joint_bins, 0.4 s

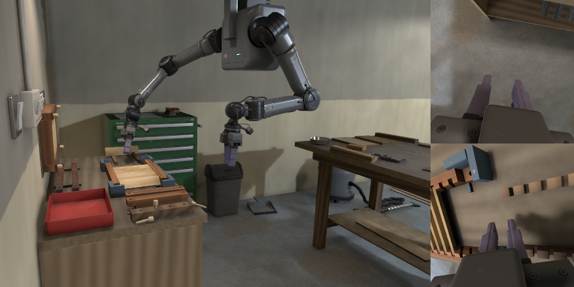R joints 61 48 -108 66 -23 14 116, 533 -335 70, 26 40 -88, -2 -91 -42, 18. L joints -39 1 6 128 -22 -82 16, 227 260 126, 11 3 -99, -4 -100 -4, 35. Torso joints 630. Base. Camera 819 1388 458, -42 -89 -20, -91 42 2

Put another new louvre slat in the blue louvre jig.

138 140 121 120 108 111 106 48 128 128 128 128 128 128 128 94 128 128 128 128
